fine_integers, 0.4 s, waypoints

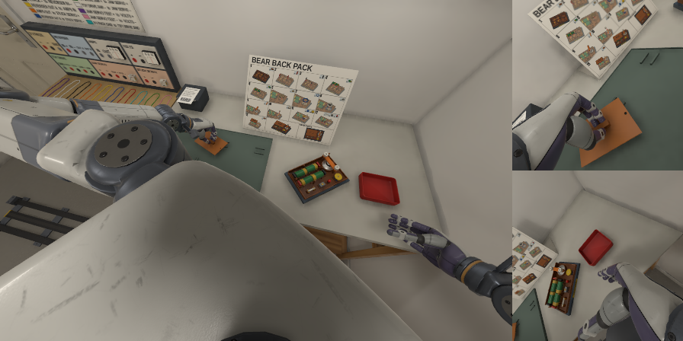R 443 -135 146, -18 89 -41, 79 -11 -60, 96, tips 15 -12 123, 21 106 124, 4 106 125, -13 107 122, -28 104 102. L 280 548 37, 4 -5 -100, -99 -16 -3, 7, tips 15 -36 124, 23 -57 126, 6 -57 125, -10 -41 57, -21 -41 52. Base. Head 47 60. Camera 95 49 630, 33 36 -87, 74 -68 0
44324,-13483,14555,-17442,-10132,-4157,9600,1499,-1206,12306,2108,10568,12423,397,10635,12531,-1252,10672,12161,-2813,10440,10221,27951,54809,3667,23727,-20295,992,650,1503,-3551,12386,2346,-5703,12573,557,-5698,12520,-957,-4098,5722,-2131,-4053,5209,0,0,0,8264,10553

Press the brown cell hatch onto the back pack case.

44311,-13509,14574,-17440,-10132,-4161,9600,1492,-1200,12307,2112,10562,12425,393,10631,12533,-1256,10666,12164,-2815,10434,10224,30511,49238,6370,20785,-23329,819,0,1773,-5658,11528,2162,-4501,12078,553,-4598,11947,-1040,-4276,5602,-2096,-4059,5201,2,1,2,8259,10552
